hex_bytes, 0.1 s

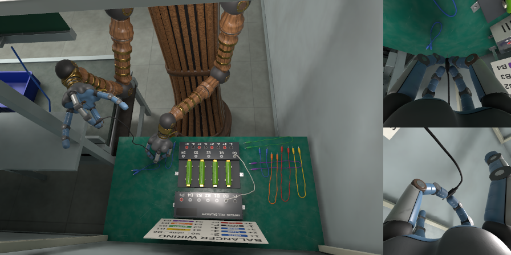R -399 696 320, 54 0 -84, -7 -100 -5, 5, tips 0 -12 161, 116 0 177, 0 12 161, -115 0 177. L -336 1282 370, -38 82 -43, 92 35 -15, 20, tips 0 19 179, 20 0 179, 0 -21 179, -19 0 179. Base. Camera 1466, -9 92 39, 99 10 0

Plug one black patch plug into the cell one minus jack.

800800800800800800FFF800800800800800800800800800800800800800800800800800800F108007EC8017EC80080180080F801812800801800800800
